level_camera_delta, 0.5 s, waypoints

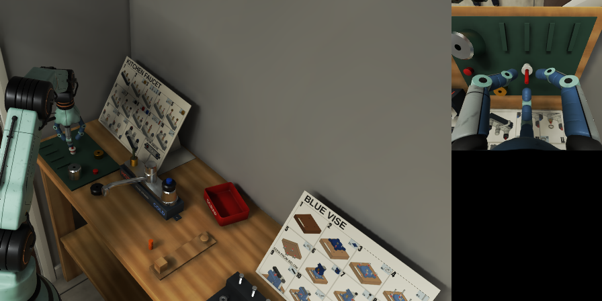R -464 1049 1270, 0 100 0, -23 0 97, 36, tips 0 -26 147, 22 13 147, -22 13 147. Base. Camera 1125, 7 63 77, 99 -11 0

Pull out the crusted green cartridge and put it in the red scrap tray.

R542406485500500500501t500500500i500500500m500500500 B500500500
